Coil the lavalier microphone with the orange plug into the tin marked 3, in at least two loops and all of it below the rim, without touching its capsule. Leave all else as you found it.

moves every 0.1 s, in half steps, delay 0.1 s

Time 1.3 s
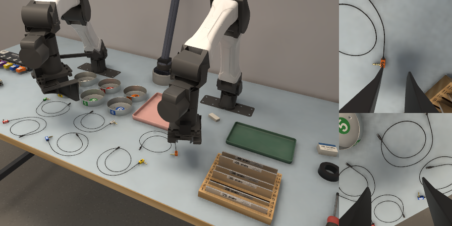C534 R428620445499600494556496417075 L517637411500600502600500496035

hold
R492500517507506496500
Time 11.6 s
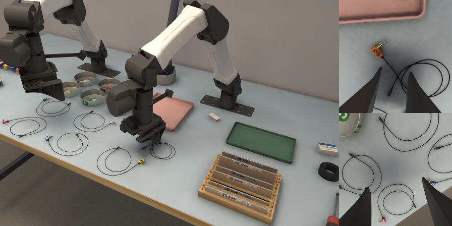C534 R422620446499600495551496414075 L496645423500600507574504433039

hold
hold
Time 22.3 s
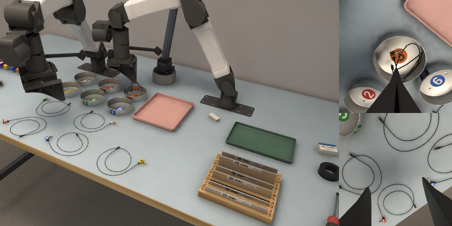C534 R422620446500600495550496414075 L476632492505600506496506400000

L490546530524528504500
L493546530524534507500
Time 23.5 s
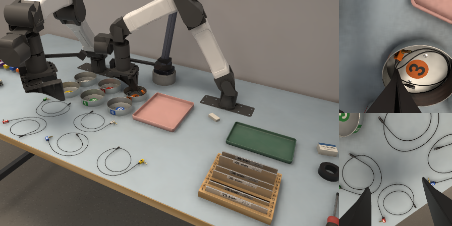C534 R422620446500600495550496414075 L476642498505598521474521406000

hold
hold
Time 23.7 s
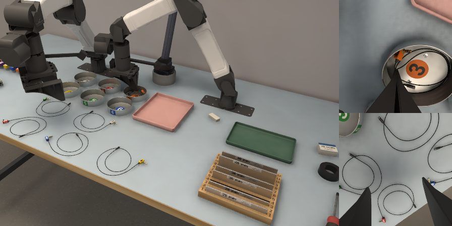C534 R422620446500600495550496414075 L476642498505598521474521406000

hold
hold
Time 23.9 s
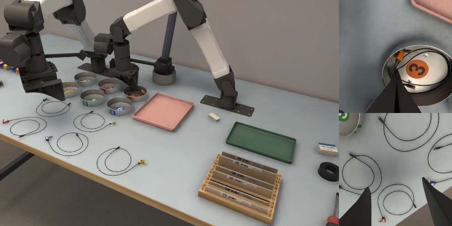C534 R422620446500600495550496414075 L476642498505598521474521406000

hold
hold
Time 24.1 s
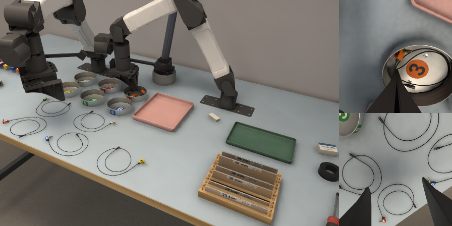C534 R422620446500600495550496414075 L476642498505598521474521406000

hold
hold
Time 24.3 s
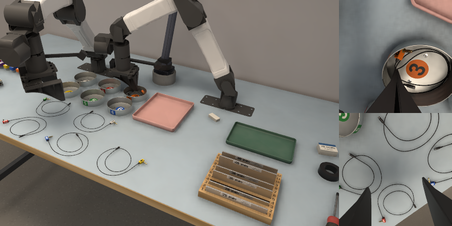C534 R422620446500600495550496414075 L476643498505598521474521406000

hold
hold
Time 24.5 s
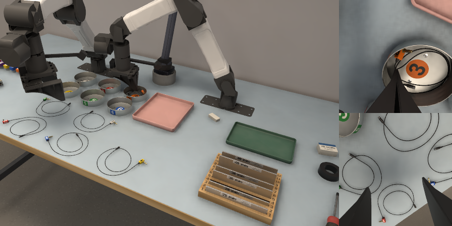C534 R422620446500600495550496414075 L476643498505598521474521406000

hold
hold
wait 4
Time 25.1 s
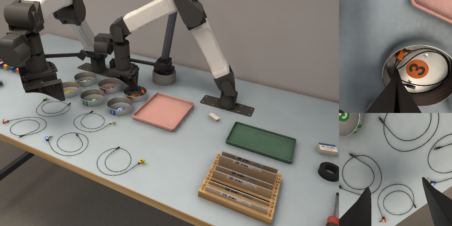C534 R422620446500600495550496414075 L476643498505598521474521406000

hold
hold
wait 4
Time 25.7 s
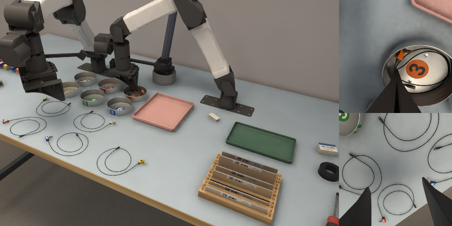C534 R422620446500600495550496414075 L476643498505598521474521406000

hold
hold
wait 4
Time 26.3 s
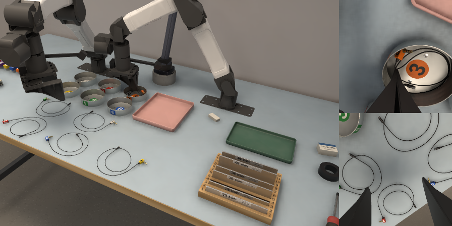C534 R422620446500600495550496414075 L476643498505598521474521406000

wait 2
L492500500501470499500
L483498497500440497500
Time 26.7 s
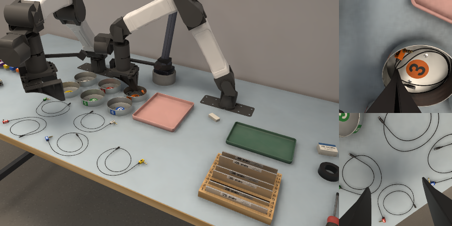C534 R422620446500600495550496414075 L476643497504598521475521406000

L477500497497414497500
L473502496497404497500
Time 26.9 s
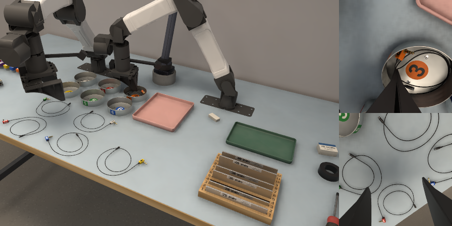C534 R422620446500600495550496414075 L475643497503598521490521403000

L476502499497422500500
L480500500497446500500
